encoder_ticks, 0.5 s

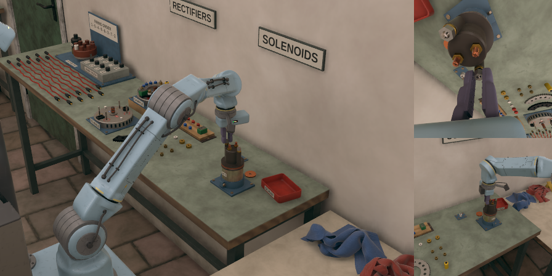R joints 5 42 31 70 -47 87 -74, 651 120 166, 0 -1 -100, -96 28 0, 11. Torso joints 488. Camera -399 -1164 1080, 53 70 -48, 79 -61 -1
2101,2527,2398,2849,1515,3041,1209,11,488

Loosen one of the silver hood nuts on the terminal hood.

2160,2553,2510,2848,1424,3068,582,7,488
